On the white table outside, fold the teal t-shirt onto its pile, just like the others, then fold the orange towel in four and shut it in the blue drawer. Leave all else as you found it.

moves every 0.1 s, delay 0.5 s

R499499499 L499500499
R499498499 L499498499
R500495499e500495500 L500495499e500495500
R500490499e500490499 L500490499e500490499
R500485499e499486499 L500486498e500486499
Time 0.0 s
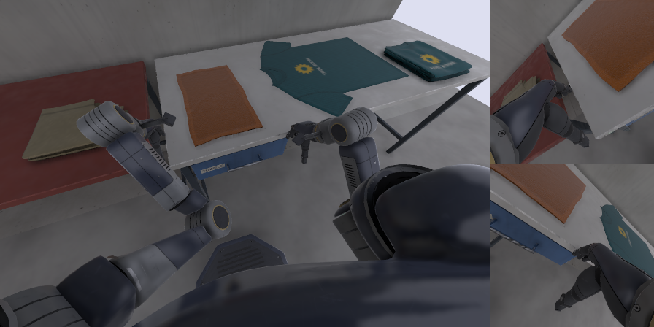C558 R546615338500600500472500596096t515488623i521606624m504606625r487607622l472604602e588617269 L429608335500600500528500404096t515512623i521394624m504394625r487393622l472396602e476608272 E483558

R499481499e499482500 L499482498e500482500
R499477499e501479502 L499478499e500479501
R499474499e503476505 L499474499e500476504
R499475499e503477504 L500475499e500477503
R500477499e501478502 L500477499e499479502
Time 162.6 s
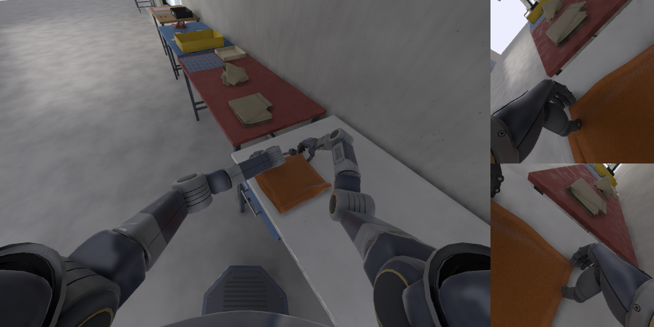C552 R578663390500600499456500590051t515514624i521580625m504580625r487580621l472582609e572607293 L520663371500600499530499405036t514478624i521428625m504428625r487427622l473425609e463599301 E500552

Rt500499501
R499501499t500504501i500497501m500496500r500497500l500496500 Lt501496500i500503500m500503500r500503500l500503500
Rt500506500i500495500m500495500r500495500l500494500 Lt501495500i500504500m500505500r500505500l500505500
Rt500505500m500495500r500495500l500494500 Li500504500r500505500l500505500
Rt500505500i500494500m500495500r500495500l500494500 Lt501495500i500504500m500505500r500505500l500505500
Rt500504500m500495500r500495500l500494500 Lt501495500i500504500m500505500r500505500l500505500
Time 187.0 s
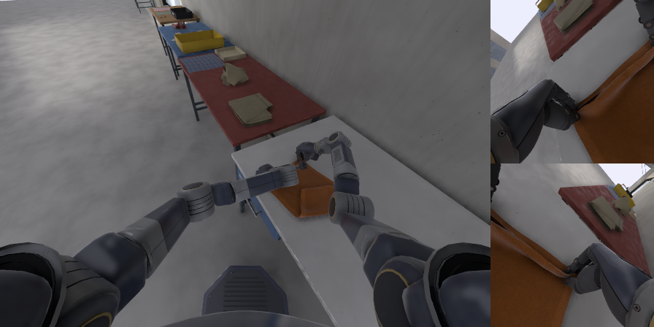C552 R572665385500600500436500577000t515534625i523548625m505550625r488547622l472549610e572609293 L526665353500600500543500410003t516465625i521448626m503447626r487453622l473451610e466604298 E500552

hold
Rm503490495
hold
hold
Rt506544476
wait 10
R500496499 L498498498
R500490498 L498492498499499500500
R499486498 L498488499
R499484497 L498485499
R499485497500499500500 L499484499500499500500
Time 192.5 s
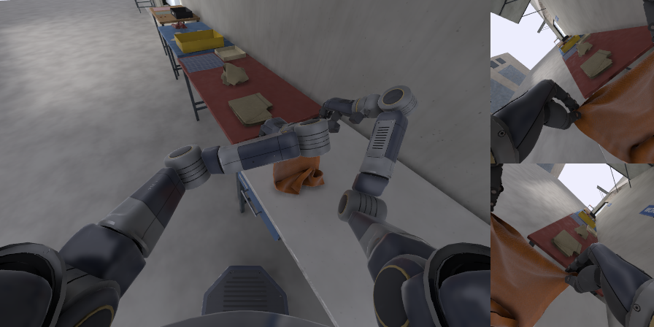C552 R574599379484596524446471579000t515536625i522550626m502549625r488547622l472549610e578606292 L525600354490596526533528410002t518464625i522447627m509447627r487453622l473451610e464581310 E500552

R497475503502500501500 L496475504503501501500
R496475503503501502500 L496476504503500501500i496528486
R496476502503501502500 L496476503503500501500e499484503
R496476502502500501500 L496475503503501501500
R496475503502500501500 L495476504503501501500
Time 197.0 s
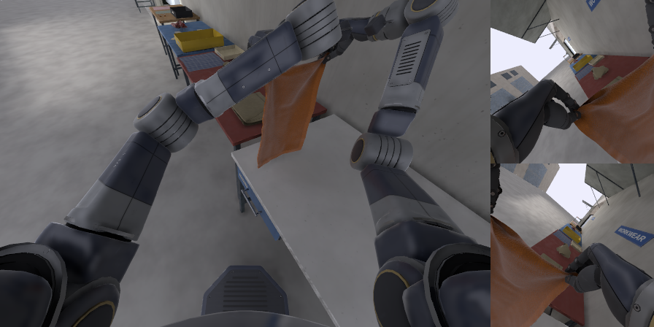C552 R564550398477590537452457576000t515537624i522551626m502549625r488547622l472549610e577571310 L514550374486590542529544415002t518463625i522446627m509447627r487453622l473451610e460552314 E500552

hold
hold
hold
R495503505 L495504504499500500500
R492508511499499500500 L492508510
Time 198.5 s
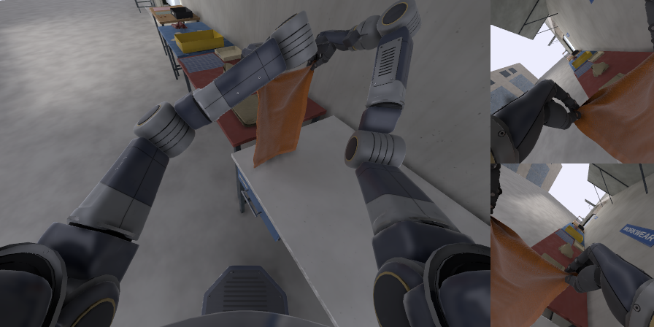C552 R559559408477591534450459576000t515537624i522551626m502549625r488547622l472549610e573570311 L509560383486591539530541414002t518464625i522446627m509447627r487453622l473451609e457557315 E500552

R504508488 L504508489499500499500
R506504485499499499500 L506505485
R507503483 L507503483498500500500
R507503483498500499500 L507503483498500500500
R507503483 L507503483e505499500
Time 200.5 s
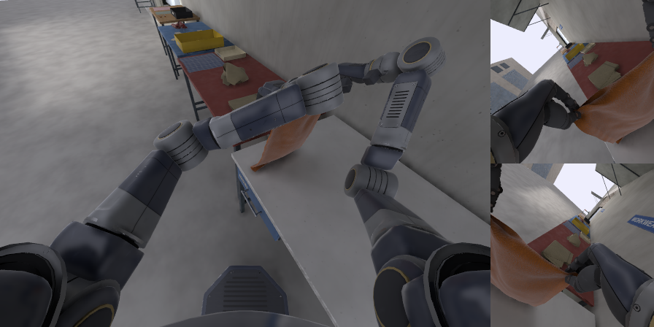C552 R571575384481594528448467579000t515537624i522551626m502549625r488547622l472549610e579591302 L521575359489594531531533411002t518464625i522446627m509447627r487453622l473451609e464567314 E500552

R507515483499500499500 L508515483498502500500e503507498
R507515483498499499500 L507515483498502500500
R507515484498499499500 L506515484498502499500
R507515484498500499500 L506515484498502499500e501505499
R506515484498500499500 L507515484498502499500e501499500
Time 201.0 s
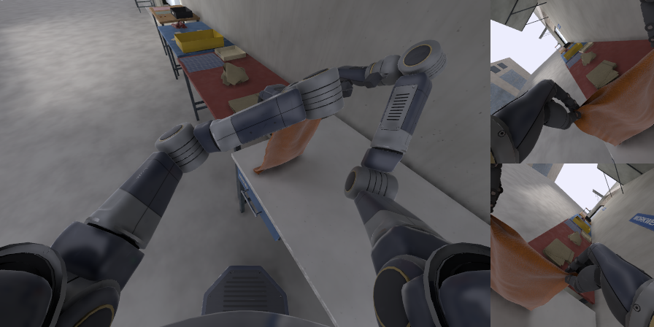C552 R572577382483595526448469579000t515537624i522550626m502549625r488547622l472549610e580592301 L523578357490595530530531410002t518464625i522446627m509447627r487453622l473451609e464568313 E500552

R506514484498500499500 L507515484498502499500e501499500
R507514484498500498500 L507515484498502500500e502502499
R507515483 L507515484498502500500e502503499
R507515484498500499500 L507515484498502499500e504505498
R507515484498500499500 L506515484498502499500e503505498
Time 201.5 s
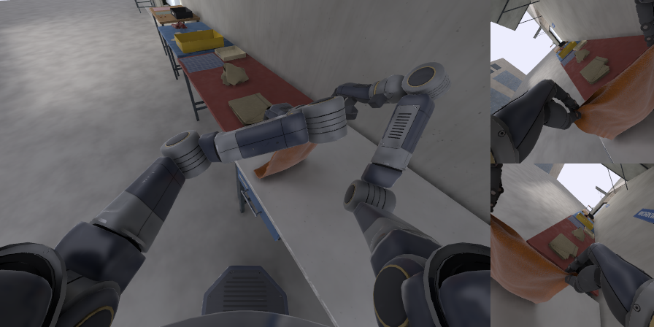C552 R577586373484596523447472580000t515537625i522550626m502549625r488547622l472549610e581600295 L527587348491596527527528408002t518464625i522446627m509447627r487453622l473451609e465572312 E500552

R506515484498500499500 L506515484498502499500
R506515484498500499500 L507515484498502499500
R507514484498500498500 L507515484498502500500
R507514484 L507515484498502500500
R507515484498500499500 L507515484498502499500
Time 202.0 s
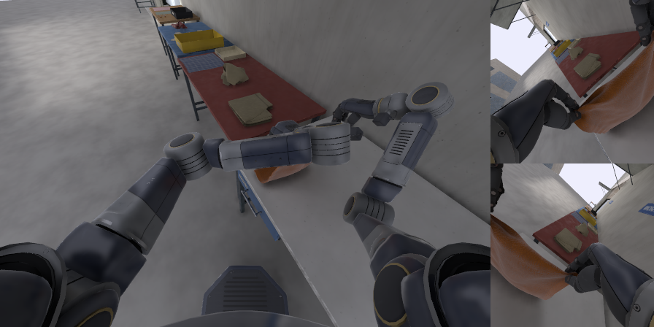C552 R581595365486597520446475581000t515537625i522550626m502549625r488547622l472549610e581607289 L531596340493597524523525406002t518464625i522446627m509447627r487453622l473451609e466573312 E500552

R506515484498500499500 L506515484498502499500
R506515484498500498500 L506515484498502499500
R507515484 L507515484498502500500e506506496
R507515484498499499500 L507515484498502500500e506505496
R507514484498500499500 L507515484498502499500e505507495
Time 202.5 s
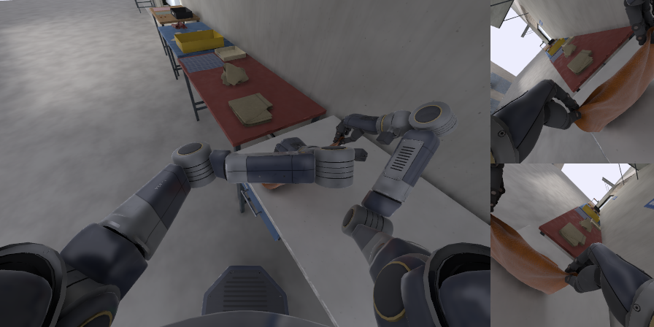C552 R585604356488598517446479582000t515537625i522550626m502549625r488547622l472549610e581613283 L536605332495598520520521404002t518464625i522446627m509447627r487453622l473451609e469578310 E500552

R506514484498500498500 L507515484498502499500
R507515484 L506515484498502499500
R507515484499500499500 L506515484498502499500
R506514485498500499500 L507514485498502500500
R503508491 L504508491
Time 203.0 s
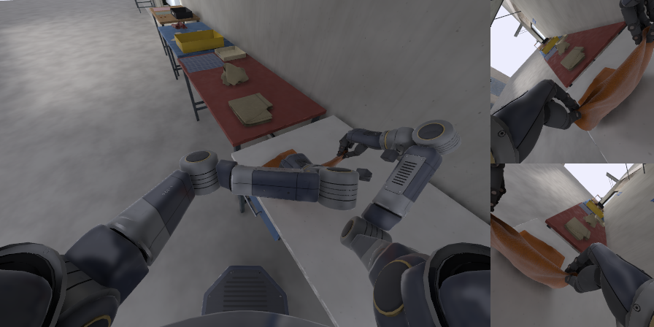C552 R590613348490599514445483582000t515537625i522550626m502549625r488547622l472549610e580618276 L540614323496598517516517403002t519464625i522446627m509447627r487453622l473451609e472583307 E500552

hold
R499499499
hold
hold
hold
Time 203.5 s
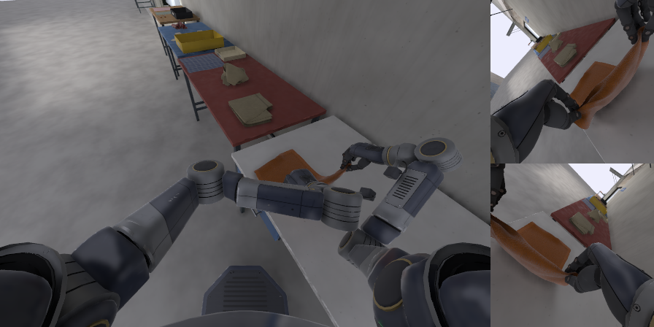C552 R594622340492599511445486582000t515537625i522550626m502549625r488547622l472549610e578622269 L545622315498599514513514402002t519464625i522447627m509448627r487453622l473451609e475588304 E500552

R500499499
L500499499
hold
hold
hold
hold
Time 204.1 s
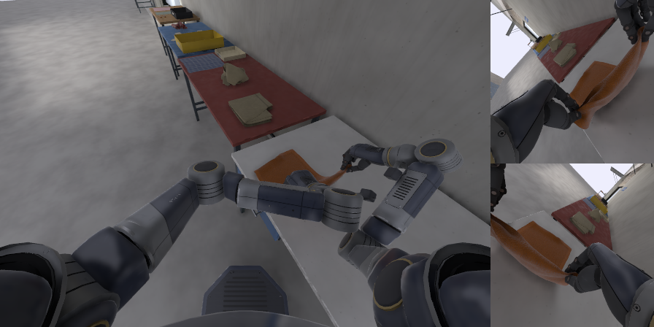C552 R594622340492599511445486582000t515537625i522550626m502549625r488547622l472549610e578622269 L544622315498599514513514402002t519464625i522447627m509448627r487453622l473451609e475588304 E500552

B493496500
B480490500
R501498496 B467482500
B458478500
R503498494501500500500 B456476500
R500499499 B460479500
B471484500
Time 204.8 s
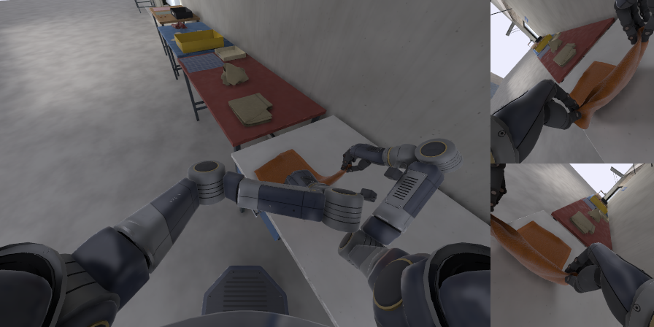C552 R594622339492599511445487583000t515537625i522550626m502549625r488547622l472549610e579622268 L545622315498599513513513402002t519464625i522447627m509448627r487453622l473451609e476588302 E500552

B485492500
hold
hold
hold
hold
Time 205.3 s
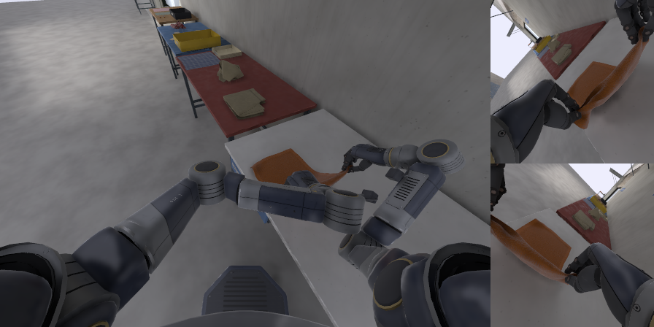C551 R594621340492599512445486582000t515537625i522550626m502549625r488547622l472549610e577622271 L545622316497599514513514402002t519464625i522447627m509447627r487453622l473451609e475588305 E500552

hold
hold
hold
hold
hold
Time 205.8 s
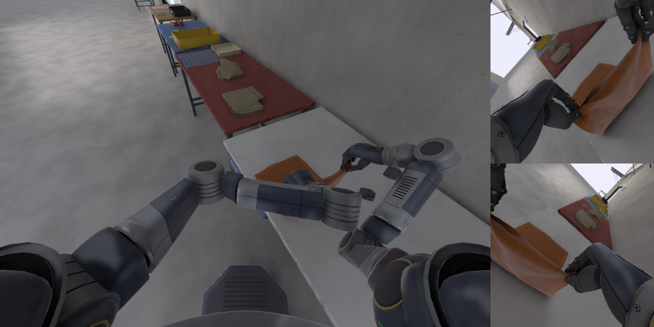C552 R594622340492599511445487582000t515537625i522550626m502549625r488547622l472549610e579622268 L545622315498599513513513402002t519464625i522447627m509447627r487453622l473451609e476588303 E500552

hold
R497502503 L497502503499499500500
R494505508499500499500 L494505507499497500500
R492506511 L493506510499497499500
R492506511499499498500 L493506510499497499500
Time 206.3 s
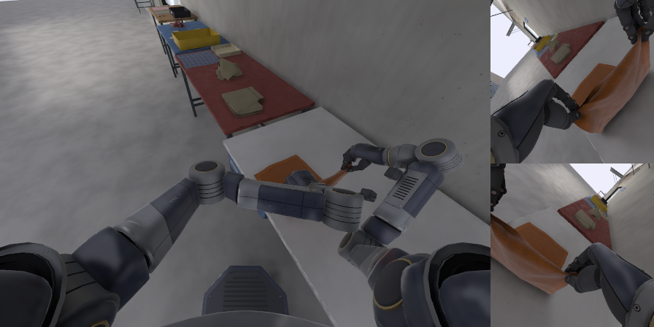C552 R594622340492599511445486582000t515537625i522550626m502549625r488547622l472549610e578622269 L545622315498599514513514402002t519464625i522447627m509447627r487453622l473451609e476588304 E500552

R492506510 L493506510498497499500
R493506510499500499500 L493506509498497499500
R493506510499500499500 L493506509499497500500
R493506511499500498500 L493507510499497500500
R492509511 L493509510498498499500
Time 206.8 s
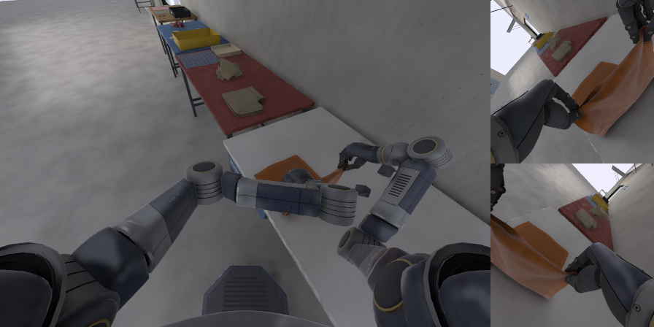C552 R592624343493599510445488583000t515537625i522550626m502549625r488547622l472549610e577622270 L543624318498599512516512402002t519464625i522447627m509447627r487453622l473451609e474589304 E500552

R492511510499499499500 L493511510498498499500
R493512510498499499500 L493512510498498499500
R493512510498500498500 L493512510498498499500
R493512510498500498500 L493512510498499499500e493501502
R493512510 L493512511498498499500
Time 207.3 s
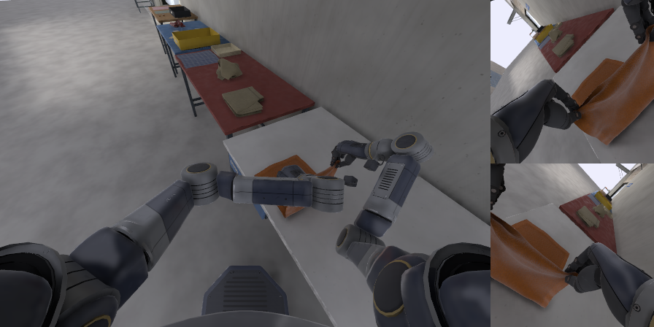C552 R589628350495600507444491582000t515537625i522550626m502549625r488547622l472549610e576621272 L540628324498600509522509403002t518464625i522447627m509447627r487453622l473451609e470591304 E500552

R493511511499500498500 L493512511498498499500
R493512510498500498500 L493512510498498499500
R493512510498500499500 L493512510498498500500
R493512510499500499500 L493512510498499500500
R493512510499500498500 L493512510498499499500
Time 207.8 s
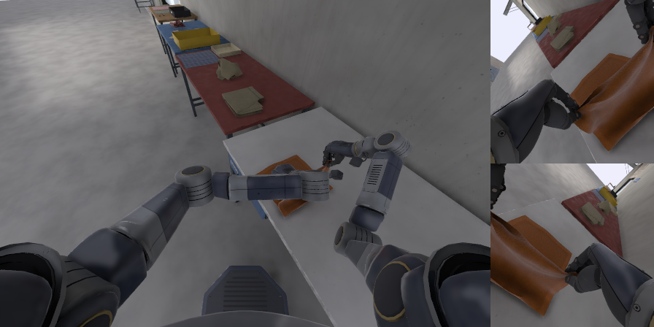C552 R586635356497600504443496582000t515537625i522550626m502549625r488547622l472549610e575621274 L537635330499600505525505403002t518464625i522447627m509448627r487453622l473451609e466594304 E500552

R492512510498500498500 L493512510498498499500
R492511511498500498500 L493512510498498499500
R494511511 L493512510498498499500
R493512510499500499500 L493512510498498499500
R493512510498500498500 L493512510498498499500
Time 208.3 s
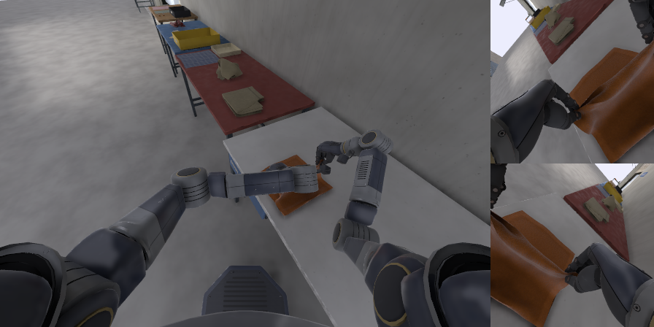C552 R582642362500600500443500582000t515537625i522550626m502549625r488547622l472549610e574620276 L533642336500600500529500404002t518465625i522447626m509448627r487453622l473451609e463596304 E500552

R493511510498500498500 L493512510498498499500
R493512510 L493512511498498499500
R493512510499500499500 L493512511498498499500
R493511510498500498500 L493512509e499498501
R496506505 L496507505499499500500e500498501
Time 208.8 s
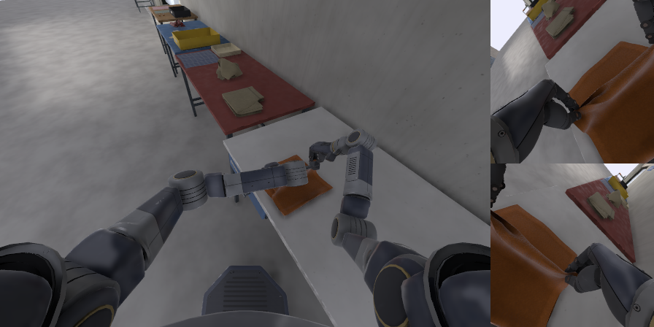C552 R579650368502600497443504582000t515537625i522550626m502549625r488547622l472549610e573618280 L530649342501600496532496405002t518465625i522447626m509448626r487453622l473451609e461598303 E500552

L498501501e501499501
hold
hold
R499499499
Rt506539479i496477489m503492496r499502500l500501500 Lt503460478i497524488m496513493r500498500l499498500
